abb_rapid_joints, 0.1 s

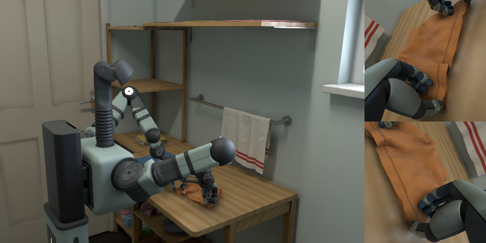R joints 127 43 49 130 41 18 -40, 445 -133 25, 0 -2 -100, 87 48 -1, 23, tips 13 21 104, 17 57 105, 3 57 105, -11 58 102. L joints 136 14 45 132 34 21 -9, 418 43 28, -1 0 -100, -90 43 1, 24, tips 13 -21 105, 18 -58 106, 4 -58 106, -10 -58 102. Torso joints 566. Base. Camera -437 -1176 726, 56 79 -25, 82 -58 1
T_ROB_R: MoveAbsJ [127.3,42.8,48.9,130.3,40.6,17.6,-39.9], vmax, fine, tool0;
T_ROB_R: g_MoveTo 23.2;
T_ROB_R: Set_thumb [12.6,21.4,104.1];
T_ROB_R: Set_index [17.3,56.9,105.4];
T_ROB_R: Set_middle [3.3,57.5,105.2];
T_ROB_R: Set_ring [-10.7,58.0,101.7];
T_ROB_L: MoveAbsJ [135.8,13.9,44.6,131.9,33.8,20.8,-9.2], vmax, fine, tool0;
T_ROB_L: g_MoveTo 24.2;
T_ROB_L: Set_thumb [12.8,-20.7,105.0];
T_ROB_L: Set_index [17.8,-57.6,105.6];
T_ROB_L: Set_middle [3.6,-57.5,105.7];
T_ROB_L: Set_ring [-10.3,-57.6,102.2];
Set_torso [565.8];
Set_base [0.0,0.0,0.0];

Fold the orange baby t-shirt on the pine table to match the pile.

T_ROB_R: MoveAbsJ [126.4,42.7,48.5,130.4,40.0,18.7,-40.3], vmax, fine, tool0;
T_ROB_R: g_MoveTo 23.4;
T_ROB_R: Set_index [17.2,56.9,105.4];
T_ROB_R: Set_middle [3.5,57.6,105.3];
T_ROB_R: Set_ring [-10.8,57.9,101.8];
T_ROB_L: MoveAbsJ [134.2,14.2,45.1,132.1,34.7,22.4,-9.4], vmax, fine, tool0;
T_ROB_L: g_MoveTo 23.9;
T_ROB_L: Set_thumb [12.5,-20.3,104.9];
T_ROB_L: Set_index [17.9,-58.2,105.7];
T_ROB_L: Set_middle [3.6,-58.2,105.7];
T_ROB_L: Set_ring [-10.4,-57.9,102.3];
